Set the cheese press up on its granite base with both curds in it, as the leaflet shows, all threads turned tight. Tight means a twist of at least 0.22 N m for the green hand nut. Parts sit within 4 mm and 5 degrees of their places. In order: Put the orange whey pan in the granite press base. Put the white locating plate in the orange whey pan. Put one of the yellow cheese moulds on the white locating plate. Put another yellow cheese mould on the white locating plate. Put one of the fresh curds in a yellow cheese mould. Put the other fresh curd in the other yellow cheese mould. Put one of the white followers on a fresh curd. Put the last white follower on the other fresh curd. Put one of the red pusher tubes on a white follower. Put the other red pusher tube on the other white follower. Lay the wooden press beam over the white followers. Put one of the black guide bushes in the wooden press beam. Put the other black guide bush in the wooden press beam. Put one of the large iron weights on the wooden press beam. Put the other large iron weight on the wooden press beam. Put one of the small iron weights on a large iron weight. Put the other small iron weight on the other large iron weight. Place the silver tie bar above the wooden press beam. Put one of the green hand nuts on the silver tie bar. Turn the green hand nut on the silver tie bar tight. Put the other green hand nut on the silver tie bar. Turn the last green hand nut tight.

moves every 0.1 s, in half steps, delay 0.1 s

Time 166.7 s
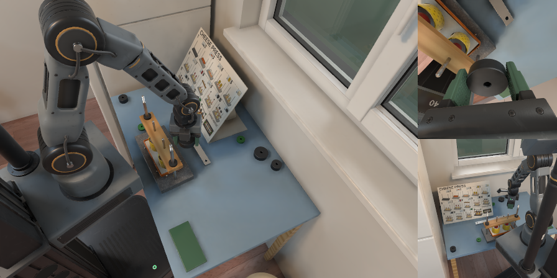C554 R483690383500600500600500499058e437572358

R433478549501462503500
R429480552502464501500
R424484553502464501500
R421490554500464500500
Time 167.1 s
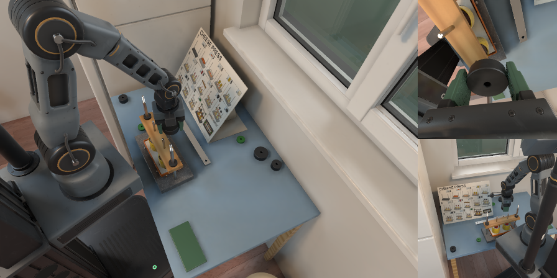C554 R469685393500600500597500526058e427570358

R432500546500470500500
R451510534502480501500
R473514519501488503500
hold
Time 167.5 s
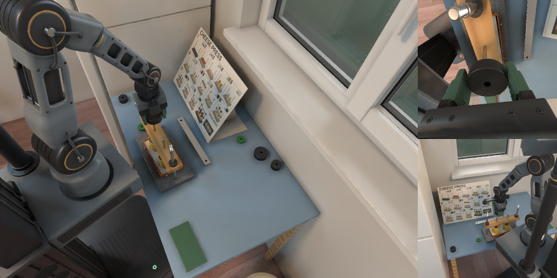C554 R454686403500600500588500547058e422569361

hold
R500498500
hold
R501506503
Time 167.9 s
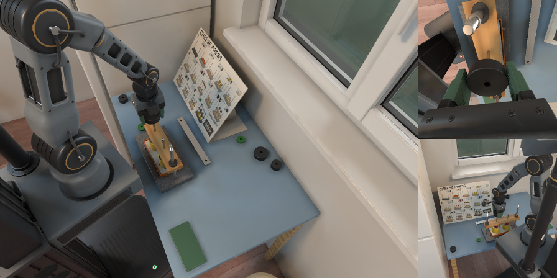C554 R453687403499600500588501548058e423569361

R501518503503500499500
R502526504
R502524501502500501500
R500526500
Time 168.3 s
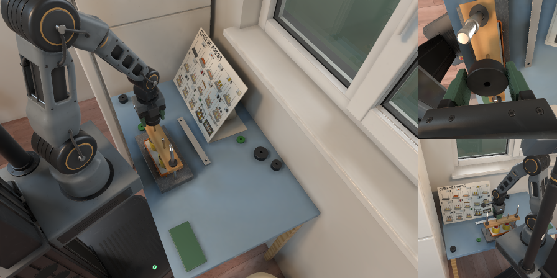C554 R453690404500600501588500548058e425570364

R501536498
R500544500
R500544500
R500536500
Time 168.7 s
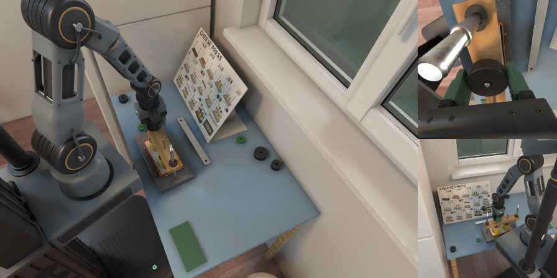C554 R453698404499600501588500548058e430573371

R500524500
R500514500
hold
hold
